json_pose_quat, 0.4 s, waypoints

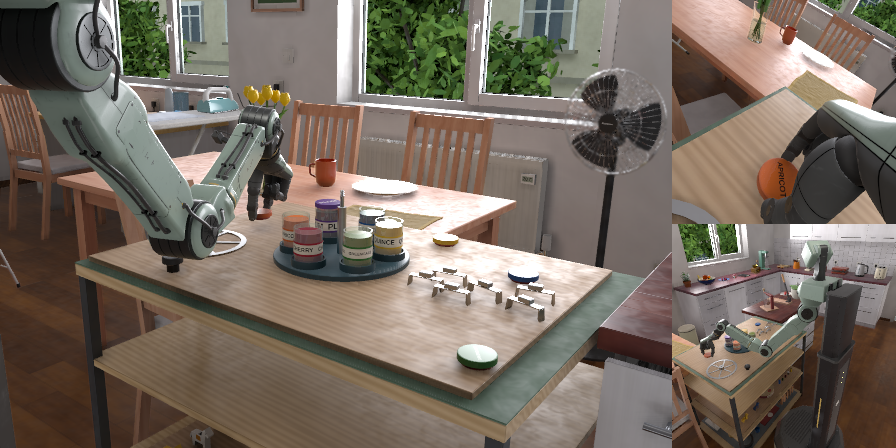R 702 346 59, -7 20 -98, 93 36 1, 31, tips 19 21 149, 19 90 150, 8 52 81, -13 49 72. Base. Camera -305 -811 457, 71 65 -27, 67 -74 1
{"arm": {"position": [0.702, 0.346, 0.059], "rotation": [0.085, -0.560, -0.822, -0.062], "gripper": 0.031, "thumb": [0.019, 0.021, 0.149], "index": [0.019, 0.090, 0.150], "middle": [0.008, 0.052, 0.081], "ring": [-0.013, 0.049, 0.072]}, "base": [0.000, 0.000, 0.000]}

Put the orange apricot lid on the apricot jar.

{"arm": {"position": [0.671, 0.265, 0.102], "rotation": [0.087, -0.560, -0.822, -0.060], "gripper": 0.016, "thumb": [0.021, 0.042, 0.145], "index": [0.022, 0.069, 0.146], "middle": [0.008, 0.053, 0.077], "ring": [-0.013, 0.050, 0.068]}}
